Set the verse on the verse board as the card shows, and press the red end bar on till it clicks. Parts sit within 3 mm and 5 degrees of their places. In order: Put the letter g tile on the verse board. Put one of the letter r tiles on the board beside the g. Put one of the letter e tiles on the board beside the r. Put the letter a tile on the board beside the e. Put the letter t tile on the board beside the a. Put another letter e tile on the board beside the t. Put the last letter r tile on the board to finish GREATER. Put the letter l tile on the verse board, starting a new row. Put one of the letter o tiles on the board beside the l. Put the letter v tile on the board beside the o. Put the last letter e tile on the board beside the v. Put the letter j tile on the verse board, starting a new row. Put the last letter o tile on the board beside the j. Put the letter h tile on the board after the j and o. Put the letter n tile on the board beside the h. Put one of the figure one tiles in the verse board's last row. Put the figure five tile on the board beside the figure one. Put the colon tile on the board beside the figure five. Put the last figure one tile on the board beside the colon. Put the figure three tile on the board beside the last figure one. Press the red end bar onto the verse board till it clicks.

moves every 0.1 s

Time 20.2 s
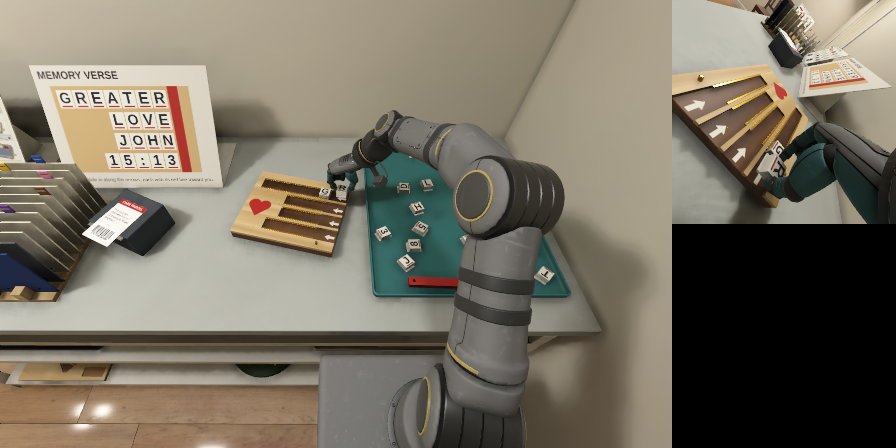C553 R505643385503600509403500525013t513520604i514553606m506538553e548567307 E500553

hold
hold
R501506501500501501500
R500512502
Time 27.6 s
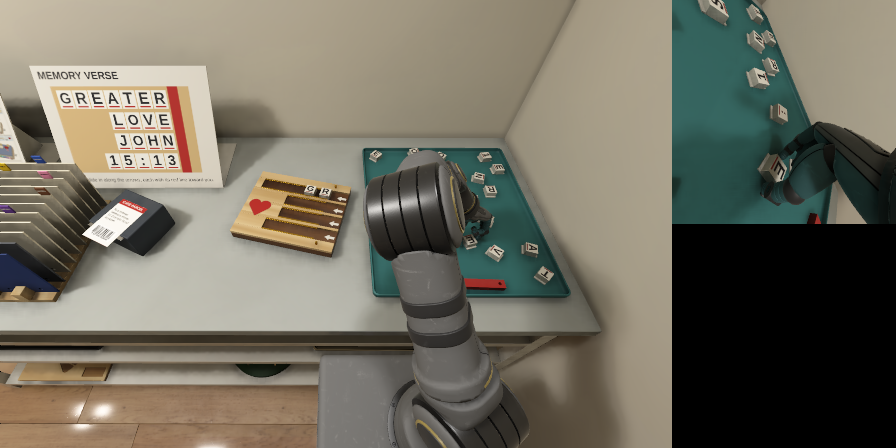C553 R580654354507597477596500528023t512514605i513562606m505536562e521563299 E500553

R500501500t500505500i500493500
Rt500505500i500493500
Rt500505500i500492500
R501497500t500505500i500492500
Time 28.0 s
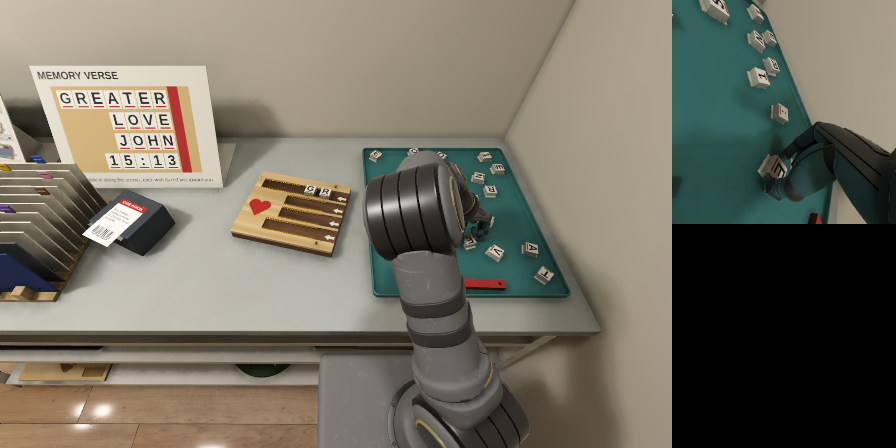C553 R580654354507597477596500528014t513519605i512555606m505536562e520563299 E500553

R501490500t500503499i500495498
R500481500499499500500t501508498i502492497m500500499
R496474502499496500500t501513496i502488495m500500497
R491471504499491501500t501515496i502488496
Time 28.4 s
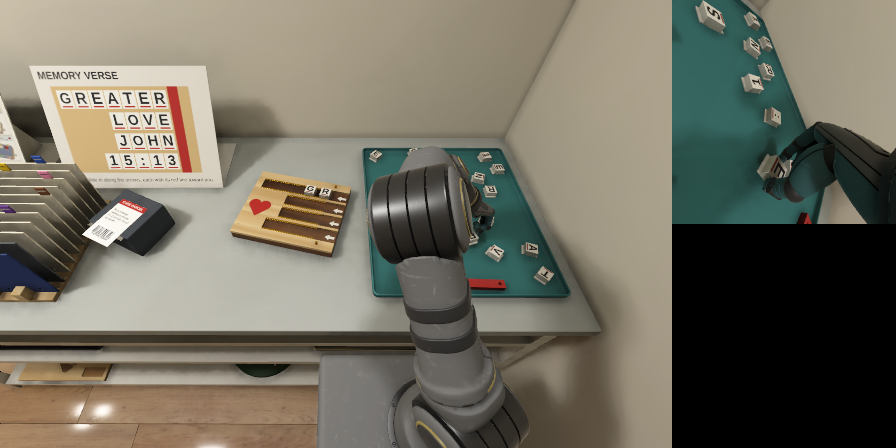C553 R580649354507597477595500530013t513519604i513553605m505537561e521561297 E500553

R482473508499482502500i502487496m500500497
R474475512498473502500t501514497m500500497
R464478516497464503500t501513497
R457481519496457504500
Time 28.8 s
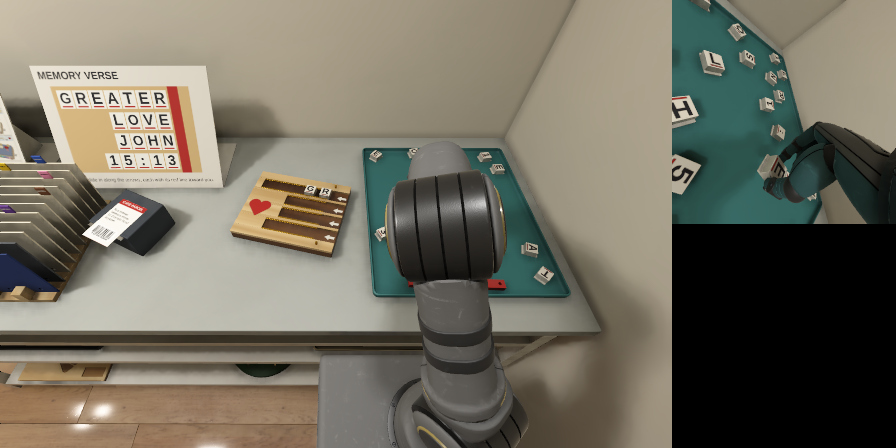C553 R573642357511597477586503551013t513520604i513553606m505537558e524555289 E500553

R452486521497453505500m500500497
R451491521497451506500
R450495521498450507500
R450497521498450508500m500500498
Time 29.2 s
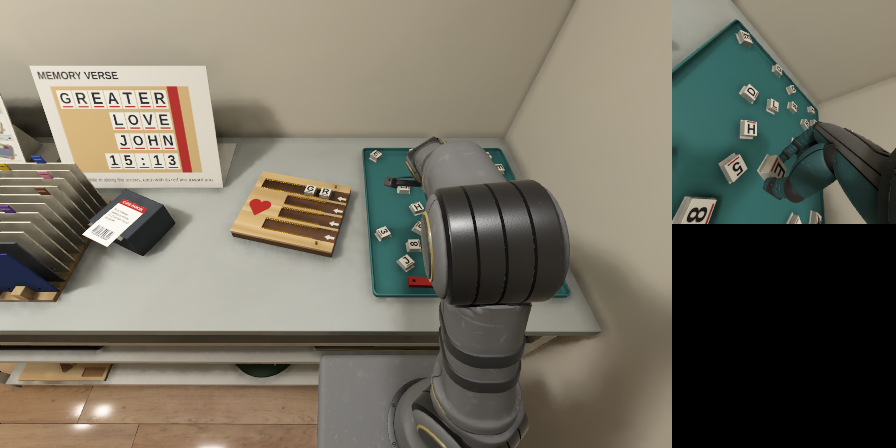C553 R556638365517597481543510590013t513520604i513553606m505537555e529551282 E500553

R450498521499450508500
R450498520500450508500
R451499520501450508500m500501499
R451499520501450509500
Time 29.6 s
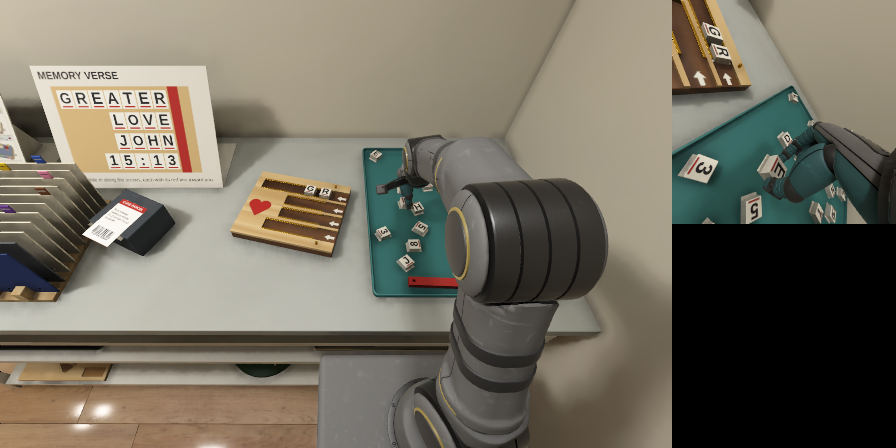C553 R540638371517598489489513599013t513520604i513553606m505537554e535550282 E500553

R451500519501450509500
R451501519502450509500
R451501518503450509500
R451502518503450508500
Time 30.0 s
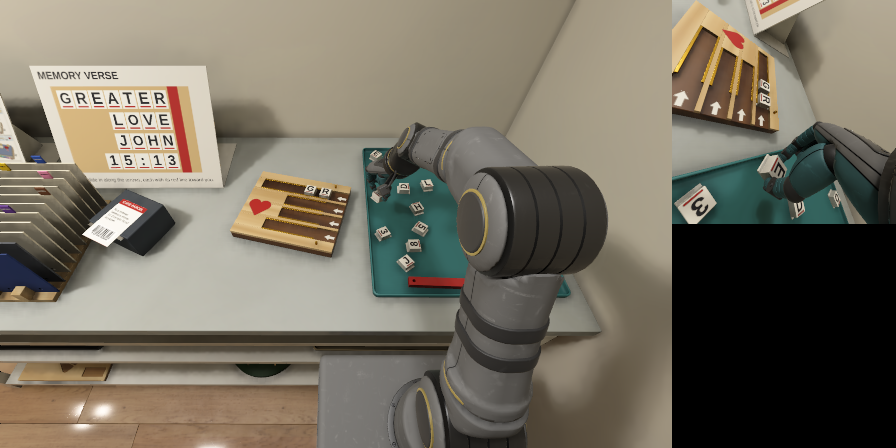C553 R527639376514599497445510583013t513520604i513553606m505538553e539553289 E500553

R452502517503451508500
R454503516503453507500
R461505513503460506500
R468507511503467505500
